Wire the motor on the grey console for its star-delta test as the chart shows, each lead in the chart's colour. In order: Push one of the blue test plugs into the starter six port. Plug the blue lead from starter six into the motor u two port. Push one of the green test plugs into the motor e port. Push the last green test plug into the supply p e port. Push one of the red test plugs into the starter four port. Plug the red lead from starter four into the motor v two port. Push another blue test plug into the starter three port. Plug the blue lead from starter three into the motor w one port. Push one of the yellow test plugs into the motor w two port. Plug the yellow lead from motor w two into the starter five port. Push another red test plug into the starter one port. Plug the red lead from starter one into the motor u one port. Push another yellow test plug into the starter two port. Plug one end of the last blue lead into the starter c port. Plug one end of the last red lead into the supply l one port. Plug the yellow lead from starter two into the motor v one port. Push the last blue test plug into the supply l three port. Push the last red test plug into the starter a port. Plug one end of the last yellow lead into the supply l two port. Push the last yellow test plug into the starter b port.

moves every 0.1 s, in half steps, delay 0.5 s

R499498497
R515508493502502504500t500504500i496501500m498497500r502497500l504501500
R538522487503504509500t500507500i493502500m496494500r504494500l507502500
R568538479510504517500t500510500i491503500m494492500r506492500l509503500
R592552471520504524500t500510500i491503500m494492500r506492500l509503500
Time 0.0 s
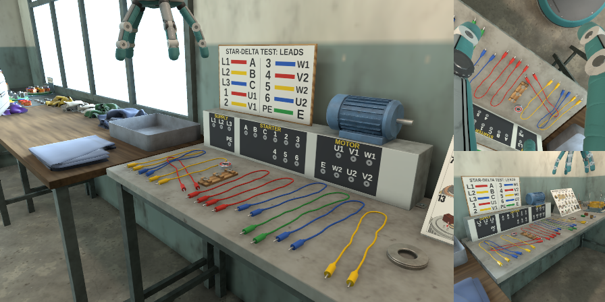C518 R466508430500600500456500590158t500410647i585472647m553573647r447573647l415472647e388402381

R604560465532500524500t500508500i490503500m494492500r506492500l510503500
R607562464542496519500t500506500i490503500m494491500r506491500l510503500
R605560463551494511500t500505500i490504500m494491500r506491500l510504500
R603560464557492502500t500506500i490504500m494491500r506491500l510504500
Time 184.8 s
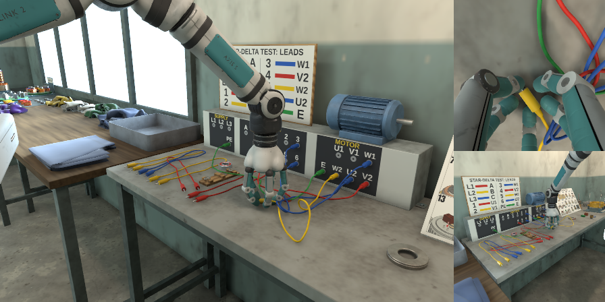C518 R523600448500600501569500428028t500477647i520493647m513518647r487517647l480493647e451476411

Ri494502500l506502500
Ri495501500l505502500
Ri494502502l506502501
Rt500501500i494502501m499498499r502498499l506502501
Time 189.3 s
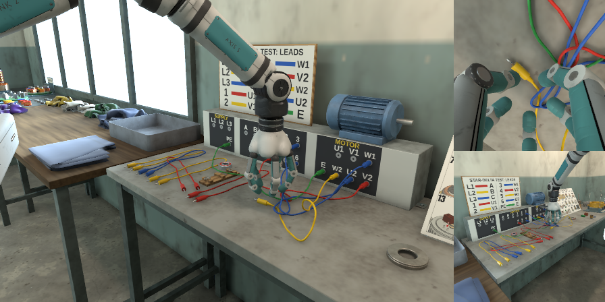C518 R526589445500600501569500428044t500470647i529491647m518524647r482524646l471491647e449470408

Rt500504499i495502499m497496499r503496499l504501498
R497502501t500507497i491503496m494492496r506492496l509503496
R489516509500494500500t500498500i501499501m501501501r499501501l497499501
R480534515500486500500t500496502l495498503
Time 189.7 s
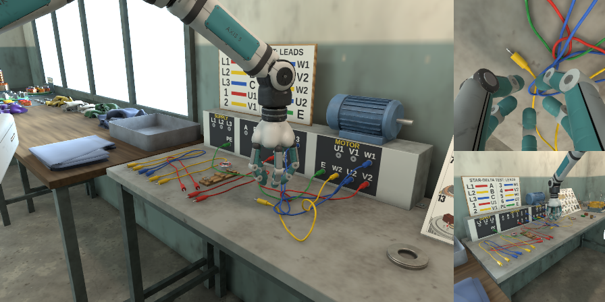C518 R527584443500600500569500428033t500477647i523492647m514520647r485520646l478493646e448468406

R476546520501482498500
R475550522501480498500
R483546515500486500500
R492536504
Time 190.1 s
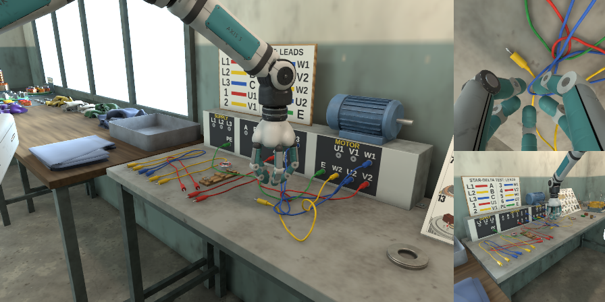C518 R527584443500600500569500428020t500482645i517495644m511514644r489515644l484495644e448468406

R497528498
R499522497
R499512497
hold
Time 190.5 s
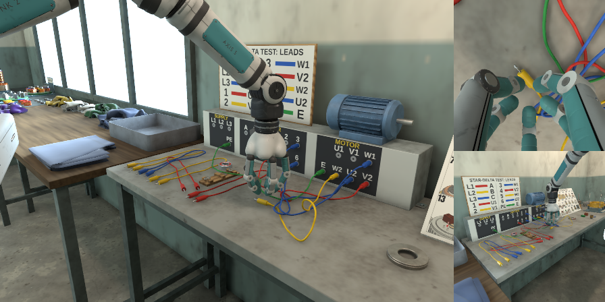C518 R523593448500600500578500437028t500478647i520493646m513517646r487518646l479493647e449471410

R499500497
Rt500499500
Rt500500501l501500500
R499496497t500503500i497501500m498498500r502498500l504501500
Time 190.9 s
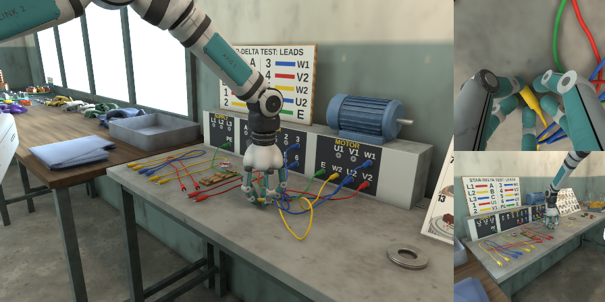C518 R522600449500600500579500439028t500478647i521493646m513518646r487518646l479493647e450475411

R498490499t500504500i496502500m497497500r503497500l505502500
R497486498t500505500m497496500l505502500
R497484498t500500499i496502500m500501500r500501500l505502500
R499486497t500499500i496501500m500501500l505502500
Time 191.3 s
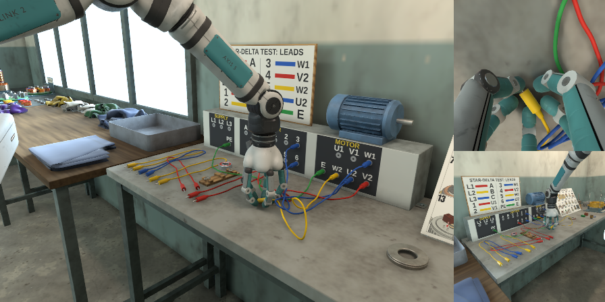C518 R522601449500600500579500439028t500478646i521493646m513518646r487518646l479493647e450476411

Ri496501500l506502499
Ri495501500l506502499
Ri495502500l506502500
Rt500502500i498501499m498498499r502498499l503501499
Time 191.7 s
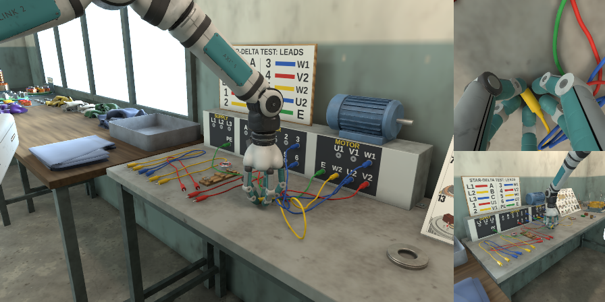C518 R522600449500600500579500439024t500481647i518494646m512516647r487517647l483494647e450475411

Rt500503499i497501497m497496498r503497498l504501497
hold
hold
hold
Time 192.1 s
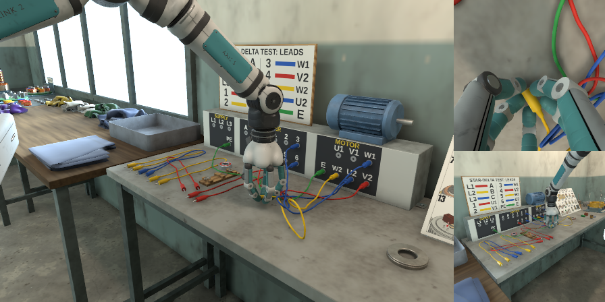C518 R522598449500600500579500439027t500480647i514495647m513517647r487518647l488496647e449474411

R505496493t500502499i495501498m496497498r503496499l505501497
R511494488t500506496i490503494m492492494r506491495l511503493
R515496486t500511494i483505490m488486490r510486491l517505489
R512496486t500511493i482505488m488485489r511487490l519506487
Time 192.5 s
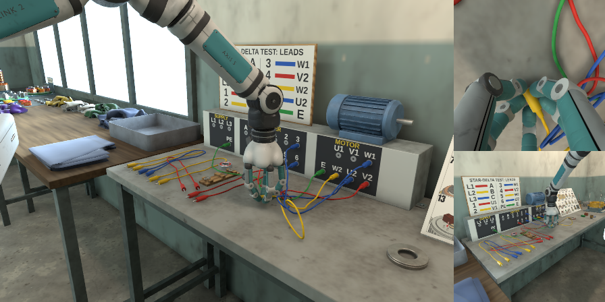C518 R522598449500600500579500439024t500482646i513496646m513516647r488517646l489496647e449474411

R506496492t500508495
Rt500506497i485505490r511490492
hold
hold
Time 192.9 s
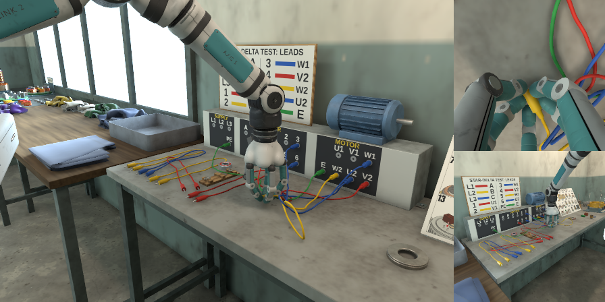C518 R523598448500600500579500439021t500483646i513496646m512515646r488515646l489497646e450474410

hold
hold
Rt500503498i488504493m490491493r508493494l513504491
R499494497t500497502i497501499m496499499r503501500l505501498
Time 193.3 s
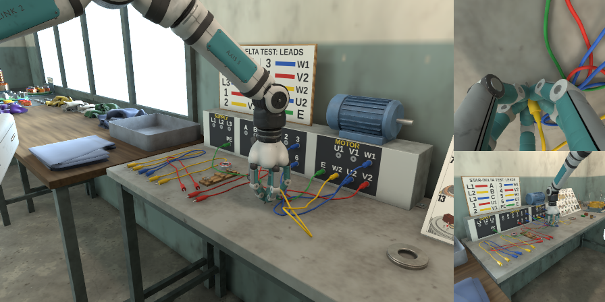C518 R525597446500600500579500439012t500489642i509497644m511511644r489510644l491497645e451475410

R501478496t500495502i499500500m497501500r502503501l502501499
R503460495
R505452493t500498501
R505456493t500508496i487504491m489489491r510490492l515504490
R503472495t500517489i475508480m482479481r517480482l526508479
Rt500520486i471509475m479475475r520476477l531510473
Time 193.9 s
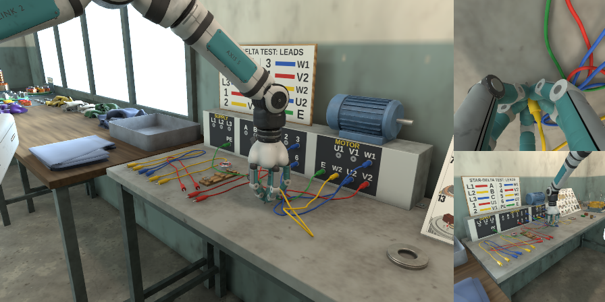C518 R525597446500600500579500439014t500488643i510497645m512511645r488511644l491497645e451475410

Rt500512492i479507484m483482483r515484485l523507482
Rt500505498i491503494m491491493r507492494l512503492
Rt500512492i481506485m485483484r512484485l521506482
Rt500494504i506498505m501504504r496504504l496498504
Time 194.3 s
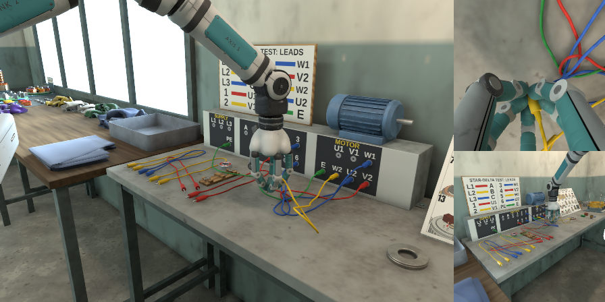C518 R526588445500600500579500439016t500486644i509497644m512512645r489512645l492497645e449470408

Rt500497504i503498505m501502504r497502505l499499504
Ri503499504m500501503
Rt500503501i498501501m498497500r501498501l504501502
Rt500505500i495502503m497495500r503496500
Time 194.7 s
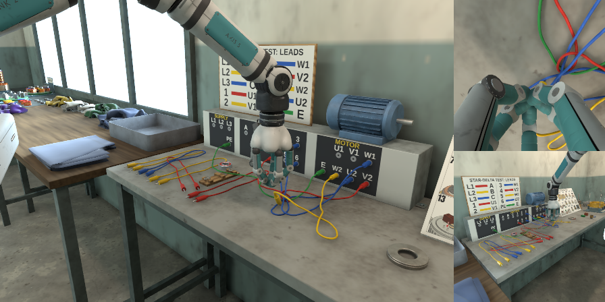C518 R526587445500600500579500439007t500489642i505499642m509509643r494510642l495499643e449470408

Rt500506500i494502503m497495500r503495500l504501501
Rt500507499m496494499r503495499
R498488499t500499499i503499497m501501499r500500499l495498498
R497470501t500495498i512496498m504504498r497503498l490496496
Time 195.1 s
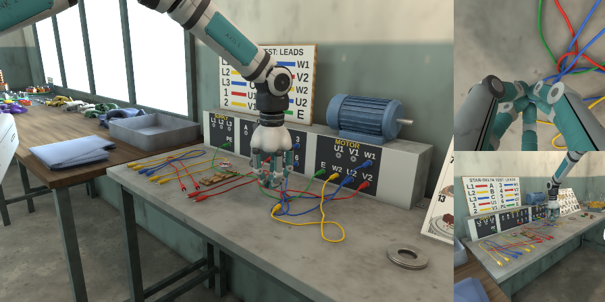C518 R526587445500600500579500439015t500485647i509497646m509512647r491513647l492498647e449470408

R496450502t500492498i515495498m506507498r495506498l484494498
R496430502t500492499i512496497m506507499r495506499l487496498
R495422504i507498498m504505500
R495420504499500502500
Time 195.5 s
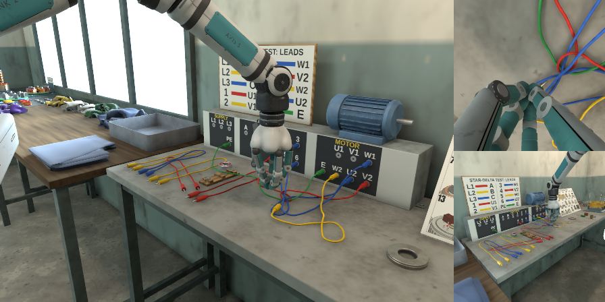C518 R526587445500600500579500439010t500487649i508498651m507510649r492511648l493498650e449470408

R496430502
R499446502500500500500
R498468499
R498484499
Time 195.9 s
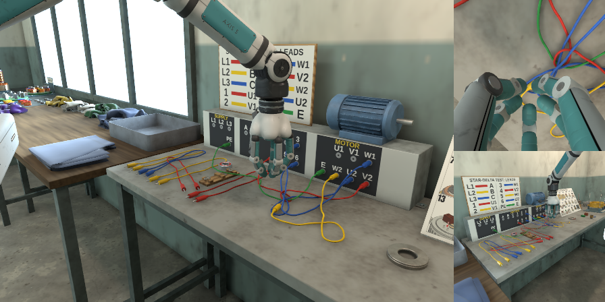C518 R526577446500600500579500439023t500480647i519494648m511516646r489516646l482494647e446465407

hold
hold
hold
hold
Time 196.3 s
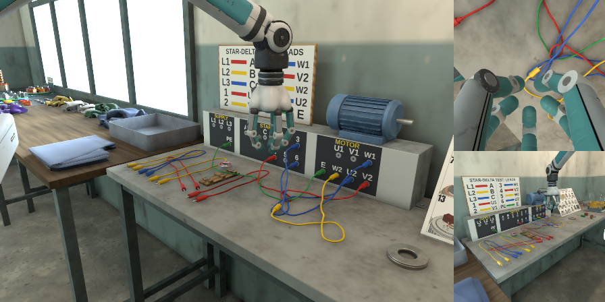C518 R525563447500600500579500439029t500477647i522493646m513518646r487518646l479493646e442459406

R500518483501508498500t500502500i499500500m499499500r501499500l501500500
R503540468501518498500t500505500i496501500m497496500r503496500l504501500
R503554456502538501500t500505500
R504560452502556501500t500505500i495502500m497496500r503496500l504501500
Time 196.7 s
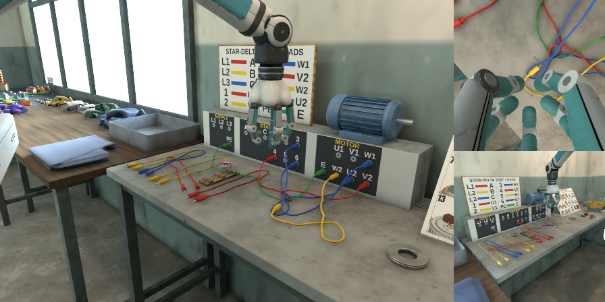C518 R525561447500600500579500439029t500477647i522493646m513518646r487518646l479493646e441458405

R504558452500566500500t500505500i495502500m497496500r503496500l504501500
R503554456500570500500t500505500i495502500m497496500r503496500l504501500
R502554458500572500500t500505500i495502500m497496500r503496500l504501500
R503558461499570497500t500505500i495502500m497496500r503496500l504502500
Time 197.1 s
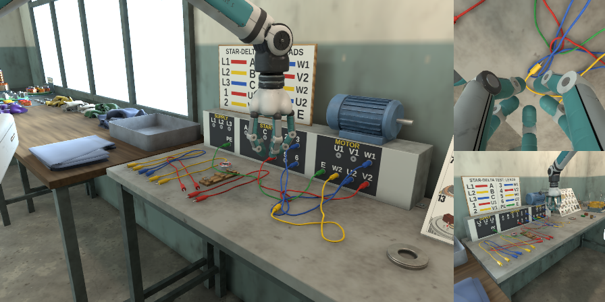C518 R526567443500600500573500431024t500480647i520493647m512516647r488516647l481494646e442459404

R502568465499556497500t500505500i495501500m497495500r503496500l504502500
R501570474500542500500t500506500i494502500m496495500r503495500l505502500
R500556486500524500500t500506499i493502500m495494501r504494501l505501500
R499536494t500506499i491502501m495493501r505493501l506502499
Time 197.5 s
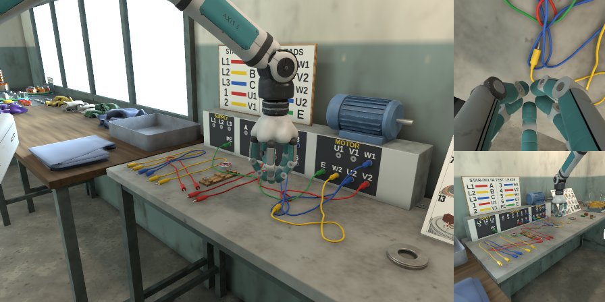C518 R527580433499600501530501404013t500486647i514495647m509512647r491512647l485495646e446462401

R498524499l509503501
R498516499t500507497i490503496m494491496r506492496l509502498
R498508499t500513493i480506490m488484491r512484490l515504490
Rt500519489i472509484m484476484r518477484l523507481
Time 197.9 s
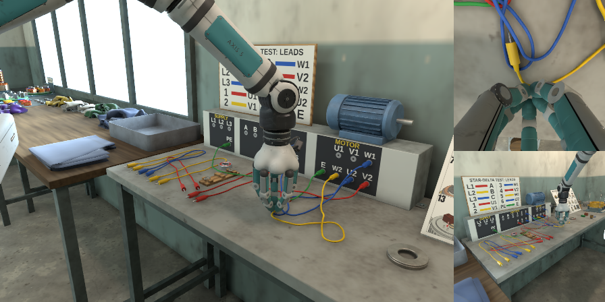C518 R527595427500600500491500400005t500491648i511497649m507509649r493509648l488496648e451468400

Rt500522486i468510479m481472479r521473479l527509478
Ri468510480
hold
hold
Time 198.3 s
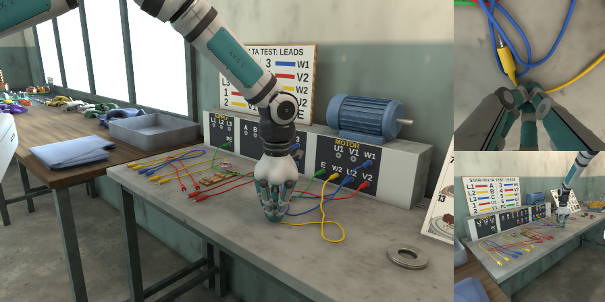C518 R528599427501600500490500401003t500491649i509497651m505508651r493508652l490496651e453472400

hold
hold
hold
R492506494
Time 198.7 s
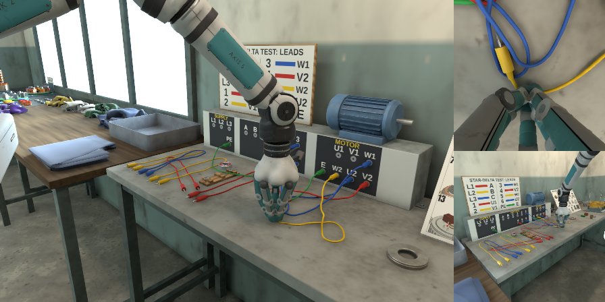C518 R528600426501600500490500401000t500493648i508497651m503505650r493505651l490496649e453472400

R487504484
R482504470
R478504458
R480504452
R483504450
R487506448m484477482
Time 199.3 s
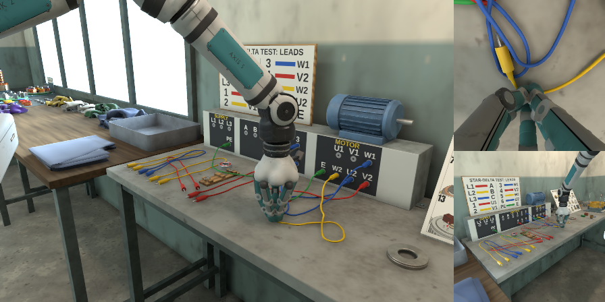C518 R528600426501600500490500401000t500493648i508497651m503505650r493505651l490496649e453472400

R492506448
R496506449m484477482l526511480
R502506448r522476480
R502504455
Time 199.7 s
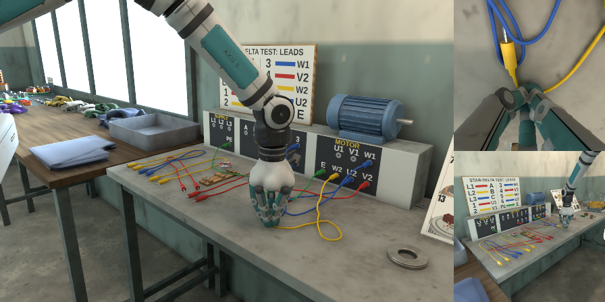C518 R524600419501600501490501401000t500492649i508497651m502504649r493505651l490495649e452468397

R500504464
R500504478
R499504487
hold
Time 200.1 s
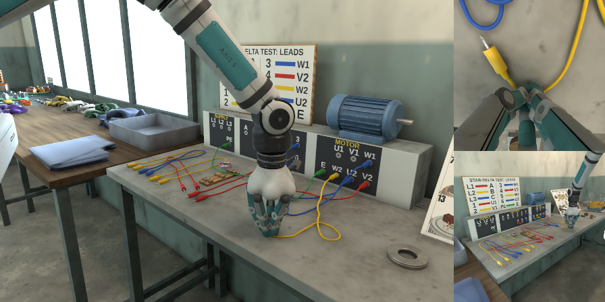C518 R523600409501600501490501401000t500492649i508497651m502503649r492504651l490495649e452466392

hold
hold
hold
hold
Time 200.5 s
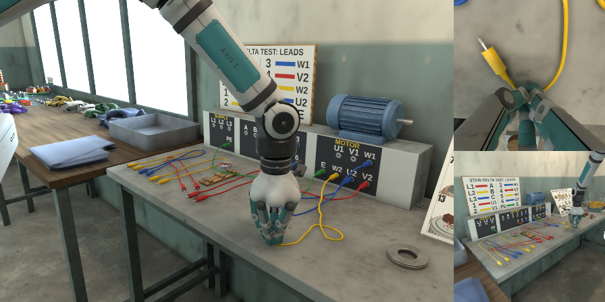C518 R524600402501600501490501401000t500492649i508497651m501503649r492504651l490495649e452466388

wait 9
R498488496t500520487i469510481m485478483r521477481l525510481
R497470498t500510492i481506489m492488491r514487489l515507488
R497450508500506500500t500494497i501500495m505505498r502504495l499501495
R498438521500514500500t500486498i515495498m513516500r494515498l490499498
R500442536500516500500i512497495m511513497r495513496l490499499
R499458548499516502500r496510498
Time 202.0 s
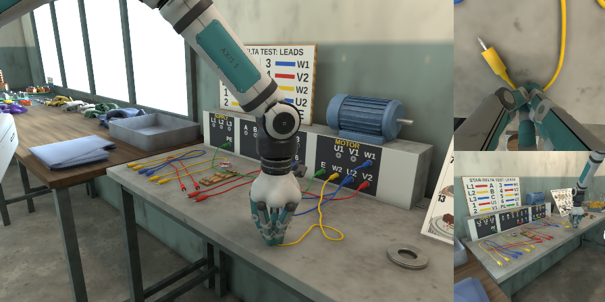C518 R524600402501600501490501401000t500492649i508497651m501503649r492504651l490495649e452466388

R497474547499512502500m504505499l496499501
R498486535
R500494517
R499498504
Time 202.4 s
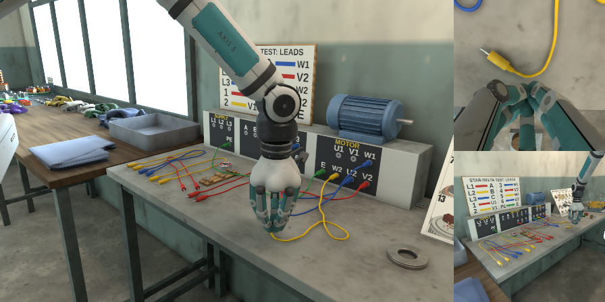C518 R524591404501600500485500401007t500487646i512496650m505507649r491509649l487495646e449460388

hold
hold
hold
hold
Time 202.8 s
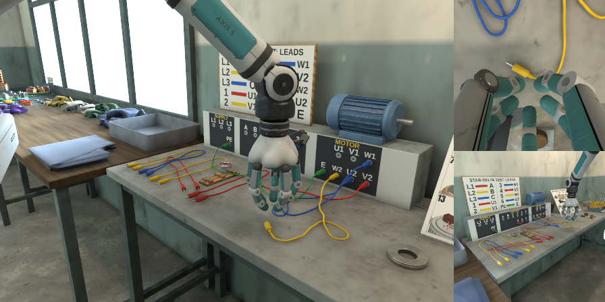C518 R524584413500600500476500403028t500478646i521493647m513518647r487518647l479493647e446459393

R498500499
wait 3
R497514505502482501500
R493532510502462501500
R493542510500450500500
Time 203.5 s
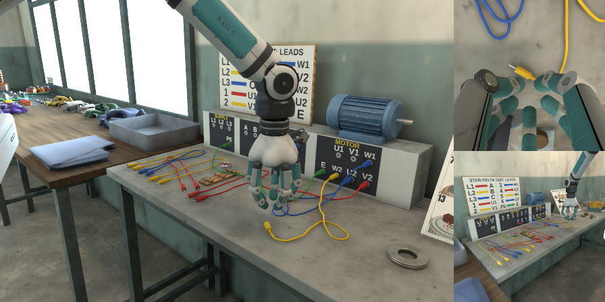C518 R524585414500600500477500403029t500478646i521493647m513518647r487518647l479493647e447459393

R493544510500450500500
R494542505500468500500
R497536501501488498500
R498528499
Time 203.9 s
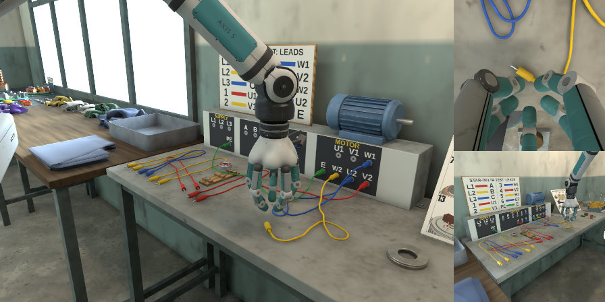C518 R524587415499600500486500401029t500478646i521493647m513518647r487518647l479493647e447460393

R498524499
R498514499
hold
Rt500499501
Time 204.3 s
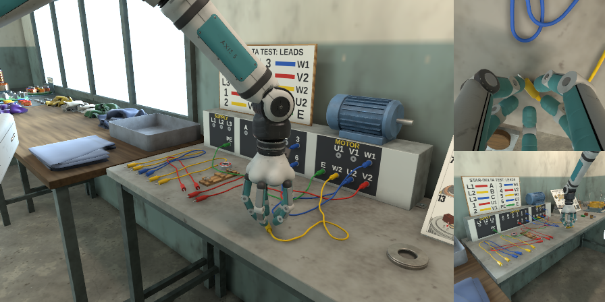C518 R523597417499600500515500401029t500478646i521493647m513518647r487518647l479493647e450465395

hold
R498498499t500501501i498500500m499498500r501498500l502500500
R498492499t500504500i495501500m497496500r503496500l505501500
R498486499t500505500r503495500l505502500
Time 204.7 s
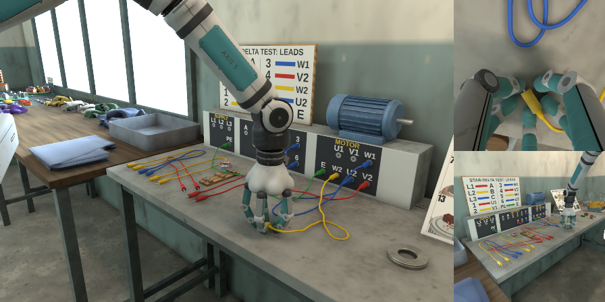C518 R523601417500600500515500401029t500478646i521493647m513518647r487518647l479493647e452468396

R498484499t500506500i495502500r502497500l506502500
R498486499t500500499i495502499m499500499r500500499l506502499
R500490500i495502499l506502499
Rt500498500i495502500l506502500
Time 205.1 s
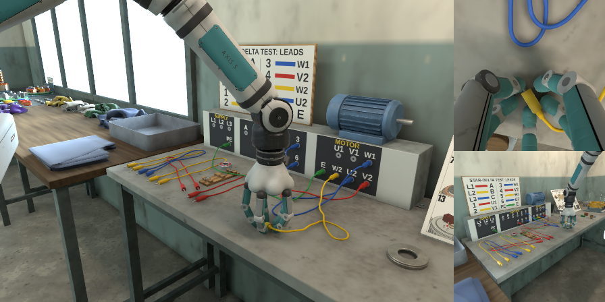C518 R523601417500600501515501401027t500479647i521493647m513517647r487518647l480493647e452468396

Ri496501500r500501500
R499498497t500499500i495501500l500500499
Rt500503499i496501498m497496498r503497499l505501497
hold
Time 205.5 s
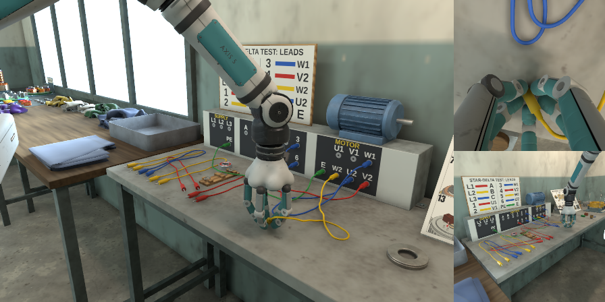C518 R523598417500600500515500401021t500483646i515495647m511515647r489515647l486496647e451466396

hold
R500496490t500502499i495502497m497496498r503496498l507502497
R501496481t500506497i489504493m493491495r506492495l513504493
R502496479t500510494i482506488m489486490r510486490l519507488
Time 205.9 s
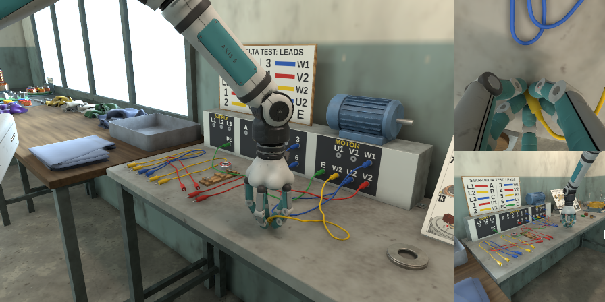C518 R523598417500600500515500401023t500481646i511496648m512516647r488516646l488497647e451466396

R500496483t500510494i480507487m488485489r511486489l520507486
Rl520507486
R499498497
hold
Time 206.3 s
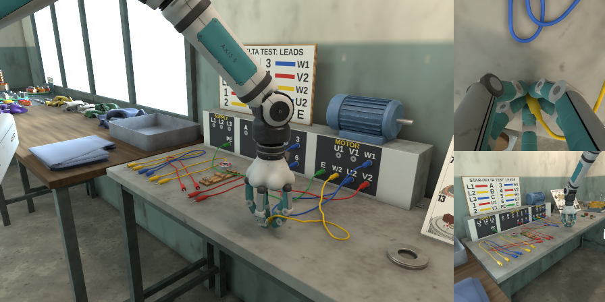C518 R523598416500600500515500401018t500484645i512496647m511514646r490514646l489496647e451466395

Rr510488491
Rt500509495i477508484m486484487r512485488l524508483
Rt500516489i468511473m480476477r518477478l533511472
R497494498t500517488i467511471m480475476r519476477l534512470
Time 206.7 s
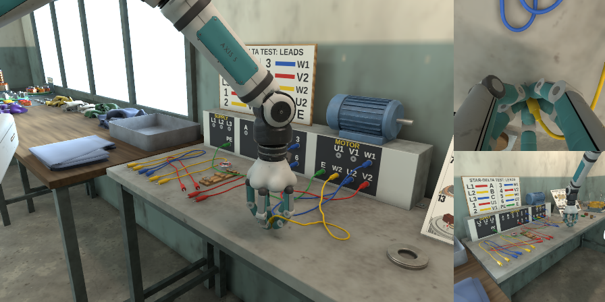C518 R523597413500600500515500401011t500489643i511496646m510511645r491511644l490496647e451465394

R499478494
R500460493
R500452493
R500456493
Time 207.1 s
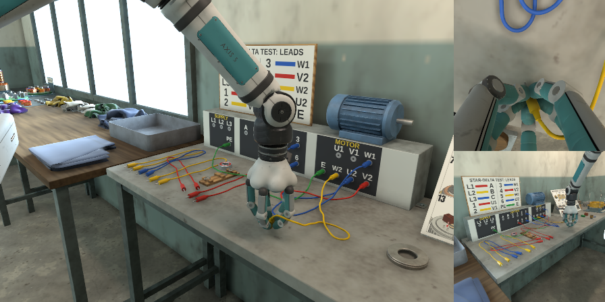C518 R523597413500600500515500401010t500490643i510496646m510511645r491511644l490496647e451465394

R499474494
R498492496
hold
hold
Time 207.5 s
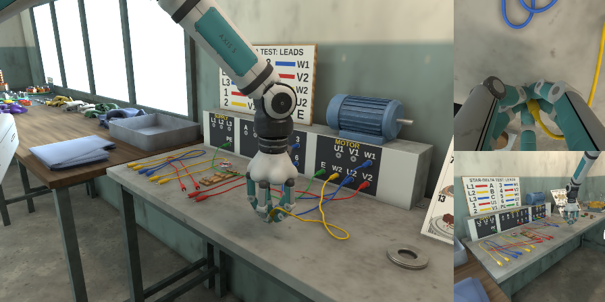C518 R523592413500600500515500401009t500491642i510496646m510509644r491510644l491497646e449463393

R501478513504502501500
R504458529511506498500
R508444552527512496500
R509444569543518498500
R508454581552524499500
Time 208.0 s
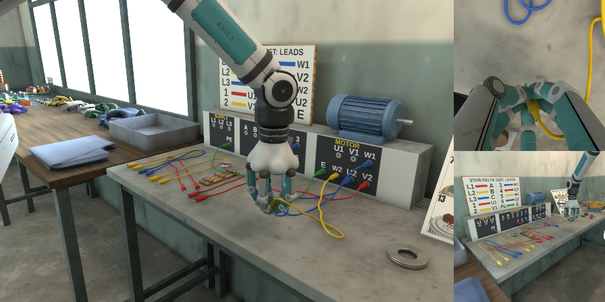C518 R523587412500600500515500401008t500491642i510496646m510509644r491510644l491497646e447460392

R507470585558530501500
R508484583558532503500
R507498578554534503500
R504506575551534503500
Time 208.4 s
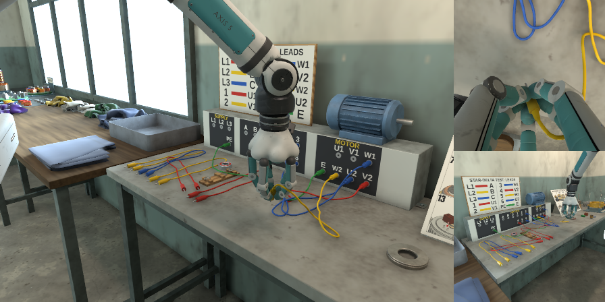C518 R524580419501599510510510401008t500491642i510496646m510509644r491510644l491497646e445456392

R504508575547534503500
R504510575539536503500
R502510574537536503500
R501514576533536501500
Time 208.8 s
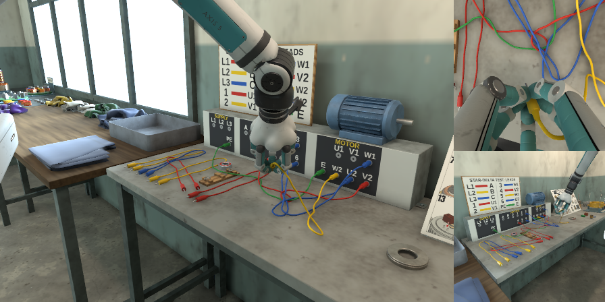C518 R527573438507588548490548413008t500491642i510496646m510509644r491510644l491497646e444455390

R503516580527538499500
R506520584524538500500
R509532589520536499500
R516546593517536500500
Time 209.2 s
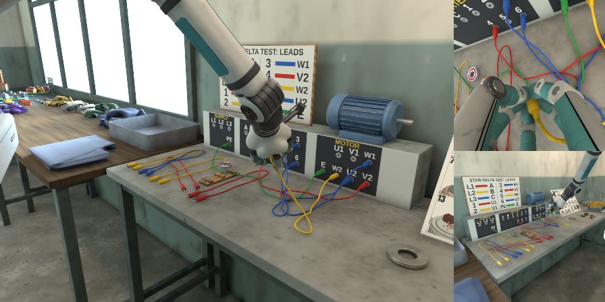C518 R529574456520568571469573439008t500491642i510496646m510509644r491510644l491497646e446459393

R519554588514530497500
R521560575509522497500
R519554557506512499500
R516540537
